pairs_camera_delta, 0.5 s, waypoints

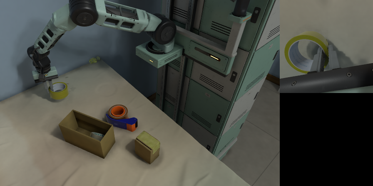R -477 -15 1152, -1 81 59, -88 27 -38, 12. Camera 844, -1 -74 -67

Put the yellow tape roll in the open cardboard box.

position x=+84 y=-18 z=-165 rotation rx=-20.9 ry=-24.8 rz=+4.9 grip=-12
